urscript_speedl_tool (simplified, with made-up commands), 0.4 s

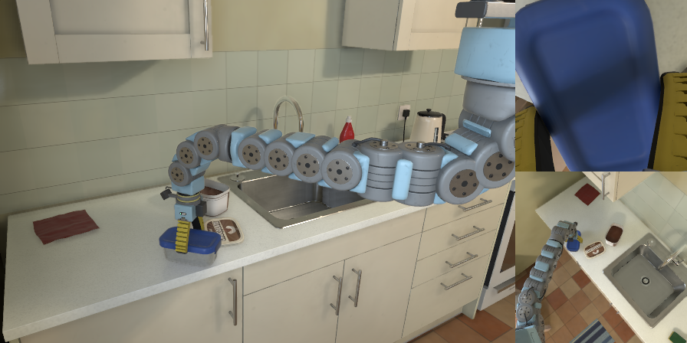R -184 604 972, -1 100 0, 25 0 97, 90. Base. Camera 658, 1 37 93, 100 -1 0

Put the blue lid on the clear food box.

speedl(in_tool([0.001, 0.000, -0.007, -0.01, 0.00, 0.00]), a=5)
rq_move(3)
set_base([0.000, 0.000, 0.000])
